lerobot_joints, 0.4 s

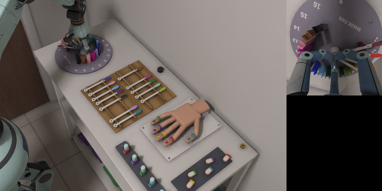R joints -31 48 82 -8 44 -50, 481 301 835, 0 -2 -100, 6 100 -2, 10, tips 0 -12 133, 12 7 133, -11 7 132. Torso joints 281. Base. Camera 78 -766 1829, 37 52 -77, 82 -57 0
{"j1.pos": -31.3, "j2.pos": 48.2, "j3.pos": 82.4, "j4.pos": -7.5, "j5.pos": 43.7, "j6.pos": -50.2, "grip.pos": 7, "thumb_x.pos": 0.0, "thumb_y.pos": -12.3, "thumb_z.pos": 132.9, "index_x.pos": 12.0, "index_y.pos": 6.6, "index_z.pos": 132.7, "middle_x.pos": -10.9, "middle_y.pos": 6.8, "middle_z.pos": 132.3, "t1.pos": 281.4, "forward.pos": 0.0, "left.pos": 0.0, "turn_left.pos": 0.0}

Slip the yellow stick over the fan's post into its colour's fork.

{"j1.pos": -30.4, "j2.pos": 43.8, "j3.pos": 84.2, "j4.pos": -7.1, "j5.pos": 46.2, "j6.pos": -50.6, "grip.pos": 15, "thumb_x.pos": 0.0, "thumb_y.pos": -18.3, "thumb_z.pos": 132.8, "index_x.pos": 16.1, "index_y.pos": 9.1, "index_z.pos": 132.7, "middle_x.pos": -14.9, "middle_y.pos": 9.4, "middle_z.pos": 132.3, "t1.pos": 281.5, "forward.pos": -0.1, "left.pos": -0.2, "turn_left.pos": 0.0}
